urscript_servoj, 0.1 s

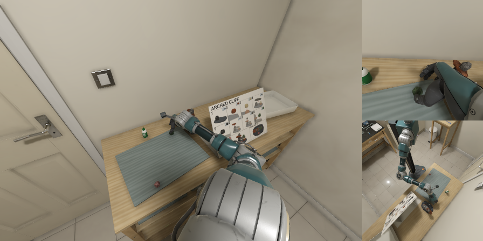R joints -9 51 16 89 28 -54 62, 486 -568 61, 33 12 -94, 50 -86 6, 50, tips 14 14 125, 24 79 126, 7 79 125, -10 41 66, -21 39 60. Torso joints 762. Base. Head -57 41. Camera 97 -77 672, 41 -63 -66, -84 -54 0
servoj([-0.1596, 0.8823, 0.2797, 1.5618, 0.4921, -0.9351, 1.0887])
rq_move(123)
set_thumb([0.014, 0.014, 0.125])
set_index([0.024, 0.079, 0.126])
set_middle([0.007, 0.079, 0.125])
set_ring([-0.010, 0.041, 0.066])
set_little([-0.021, 0.039, 0.060])
set_torso([0.762])
set_base([0.000, 0.000, 0.0000])
set_head([-0.9999, 0.7201])

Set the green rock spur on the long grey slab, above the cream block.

servoj([-0.1586, 0.8773, 0.2767, 1.5578, 0.4879, -0.9296, 1.0885])
rq_move(122)
set_thumb([0.015, 0.014, 0.125])
set_middle([0.006, 0.079, 0.125])
set_ring([-0.010, 0.041, 0.065])
set_little([-0.022, 0.039, 0.059])
set_base([0.000, 0.000, -0.0002])
set_head([-0.9978, 0.7199])
